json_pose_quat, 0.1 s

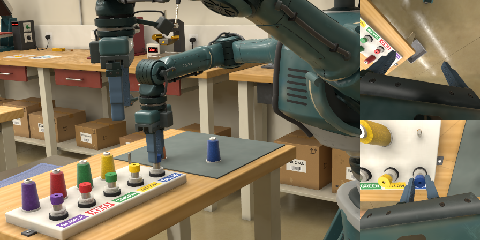R 415 -279 70, 0 0 -100, -43 -90 0, 25. L 448 130 280, 0 0 -100, 0 100 0, 110. Base. Camera 339 1143 479, 1 -98 -22, -100 0 -5
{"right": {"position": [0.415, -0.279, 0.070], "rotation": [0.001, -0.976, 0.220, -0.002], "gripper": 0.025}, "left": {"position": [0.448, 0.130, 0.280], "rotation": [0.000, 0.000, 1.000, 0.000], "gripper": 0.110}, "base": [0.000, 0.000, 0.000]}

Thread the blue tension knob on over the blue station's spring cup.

{"right": {"position": [0.414, -0.278, 0.068], "rotation": [0.001, -0.883, 0.469, -0.002], "gripper": 0.000}}
